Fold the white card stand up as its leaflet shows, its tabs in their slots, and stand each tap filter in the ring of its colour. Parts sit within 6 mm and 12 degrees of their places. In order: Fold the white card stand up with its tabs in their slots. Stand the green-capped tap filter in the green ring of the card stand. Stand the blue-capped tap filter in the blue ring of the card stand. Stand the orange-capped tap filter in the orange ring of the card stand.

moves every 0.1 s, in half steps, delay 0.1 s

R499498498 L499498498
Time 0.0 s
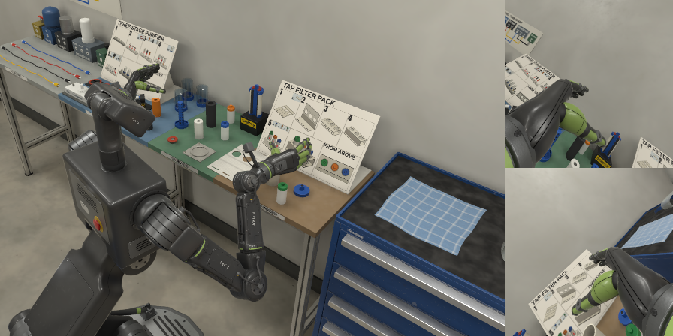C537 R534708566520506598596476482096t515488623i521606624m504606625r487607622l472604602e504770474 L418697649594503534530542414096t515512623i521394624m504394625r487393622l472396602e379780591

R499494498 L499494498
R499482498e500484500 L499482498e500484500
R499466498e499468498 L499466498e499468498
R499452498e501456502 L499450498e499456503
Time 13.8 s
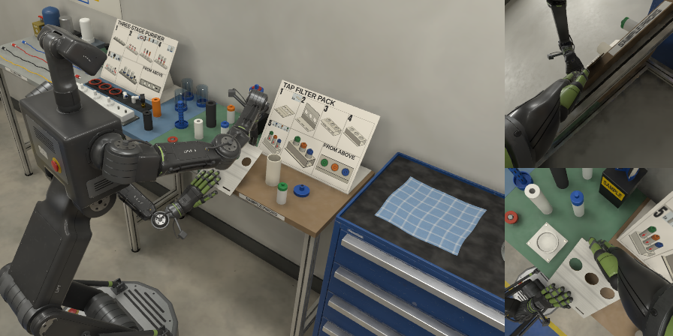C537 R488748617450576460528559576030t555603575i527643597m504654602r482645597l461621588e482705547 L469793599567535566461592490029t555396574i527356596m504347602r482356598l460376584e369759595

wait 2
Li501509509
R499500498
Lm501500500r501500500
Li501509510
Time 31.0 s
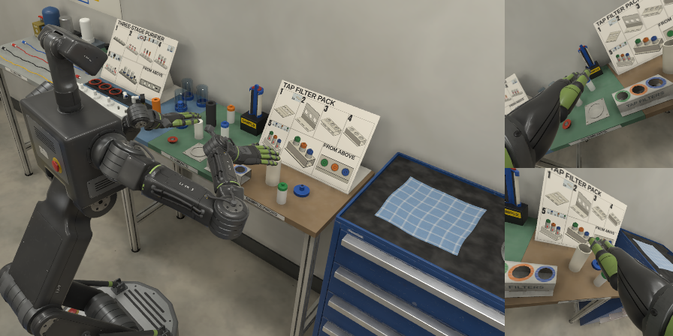C537 R503740575509595531587477543029t556604575i527643596m504653602r482645597l460623585e489704473 L443737613534593514448531421031t562401577i527360600m505349604r482357600l461378586e367757606

Lt448592538i498525516m501534516r507587462l517578479
Lt446567520i499516508m501524508r503547447l512554461
Lt457538503m500515503r501511467l508518464
Lt482516497r501501488
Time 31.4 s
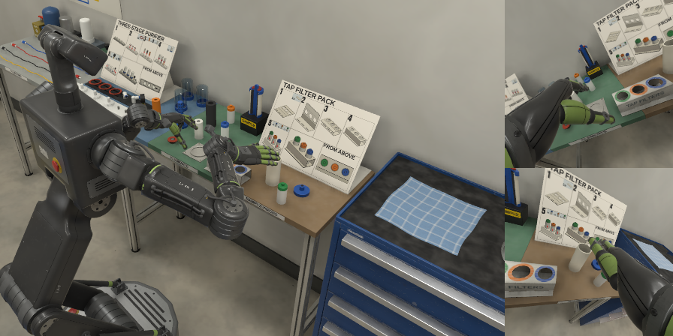C537 R503740575509595531587477543029t556604575i527643596m504653602r482645597l460623585e489704473 L443737613534593514448531421091t535496626i524392624m506387625r489459579l475460576e367757606

Lt491507498r500500497l502500493
Rt506496501i500498503m500499501
Rt521476515i499488513m501491509r500486512l499499501 Lr500500499
Rt519446533i498478520m501475518r503445523l503471518
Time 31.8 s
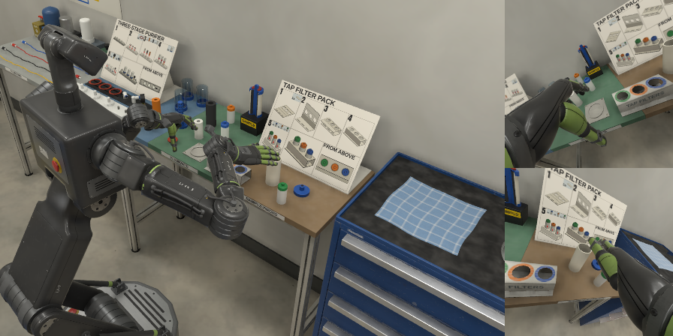C537 R503740575509595531587477543030t556603575i527643597m504653602r482645597l460623585e489704473 L443737613534593514448531421096t516512623i524394624m506394625r490460567l479461560e367757606

Rt493419546i498469523m502465521r506406499l513430510
Rt448408537i498478515m501466515r507412461l518420480
Rt443433519i499483509m501477507r505449451l513445460
Rt461462503m500487502r502486468l508482464
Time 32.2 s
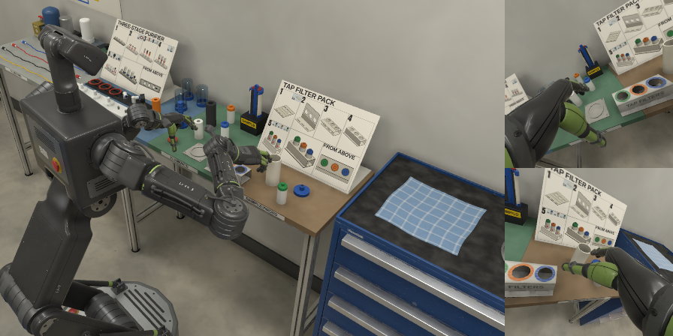C537 R503740575509595531587477543074t560528621i524614621m506619624r488553602l471557597e489704473 L443737613534593514448531421096t515512623i524394624m506394625r490460566l479461559e367757606

Rt487484497l504499484
Rt492499499i500497501m500495499r500500494l501500494 L498498501t500498501i500502501m500502500
R508496503500506500500t494511500i500488501m500487500 L508498516499496498500t500489501i500512501m500512500
R522496505503516501500i500487501 L520498537496492497500
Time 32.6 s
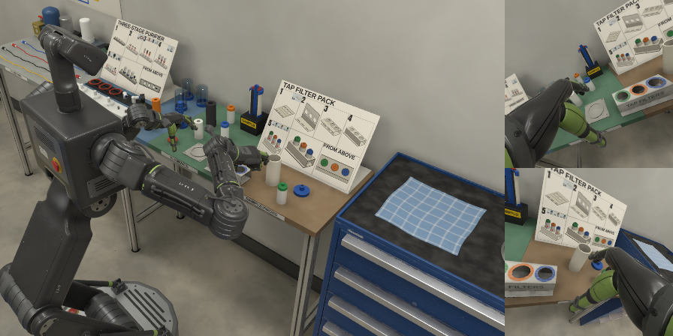C537 R503740575509595531587477543096t520489624i524605624m506606625r490540570l478539561e489704473 L443737613534593514448531421096t515512623i524394624m506394625r490460566l479461559e367757606

R537496509504526503500t499511500i500489500m500488500e509506524 L532498558495486494500t500487501i500512500m500512500
R549496510505534502500i500491499m500488500r500500499e511508533 L541500574494482492500i500511500m500512500
R553494509505538502500t500502499i500489500m500488500 L544500581492480493500i500512500m500512500
R551494505505538502500t499502498i500495500m500495500 L546498584491478491500i500505500m500505500
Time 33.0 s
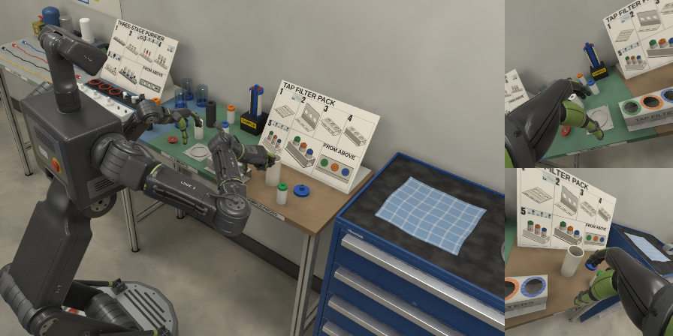C537 R511740577513594532594478526071t516504626i524590625m506591625r490540567l479539560e491706479 L451737624535593514456529415074t515498626i524410625m506409625r490460566l479461559e370755608

R546494499505538502500t499504500 L548500584493478490500t500499498i500504500m500505500e527470538
R540494490505538502500t500505500i500498500m500498499r500500499l500501499 L547500582493478490500t500493499e519458569
R531494481505538502500t500504500m500497500r500501500l500501500 L545498583494478492500t499500500m500502500e516448576
R524496471505538502500t500503500r500501500 L545498583494480492500t499500500m500501500e518442571
